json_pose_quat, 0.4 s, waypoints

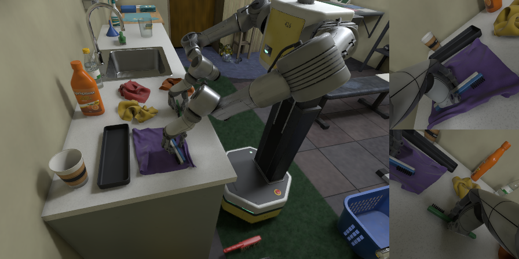R 562 -35 932, -1 0 -100, 100 -7 -1, 7, tips 16 35 135, 25 58 136, 7 59 136, -11 59 131. L 632 213 935, 0 1 -100, -100 -9 0, 19, tips 16 -33 134, 25 -68 135, 7 -67 135, -11 -65 131. Base. Camera 727 755 1505, -23 -72 -66, -96 28 3
{"right": {"position": [0.562, -0.035, 0.932], "rotation": [0.002, -0.733, -0.680, 0.002], "gripper": 0.007, "thumb": [0.016, 0.035, 0.135], "index": [0.025, 0.058, 0.136], "middle": [0.007, 0.059, 0.136], "ring": [-0.011, 0.059, 0.131]}, "left": {"position": [0.632, 0.213, 0.935], "rotation": [0.001, -0.738, 0.675, 0.003], "gripper": 0.019, "thumb": [0.016, -0.033, 0.134], "index": [0.025, -0.068, 0.135], "middle": [0.007, -0.067, 0.135], "ring": [-0.011, -0.065, 0.131]}, "base": [0.000, 0.000, 0.000]}

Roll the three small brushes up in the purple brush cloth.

{"right": {"gripper": 0.000, "thumb": [0.017, 0.046, 0.132], "index": [0.024, 0.051, 0.134], "middle": [0.007, 0.058, 0.135], "ring": [-0.011, 0.058, 0.131]}, "left": {"gripper": 0.004, "thumb": [0.017, -0.042, 0.131], "index": [0.024, -0.063, 0.134], "middle": [0.007, -0.065, 0.135], "ring": [-0.011, -0.063, 0.131]}}
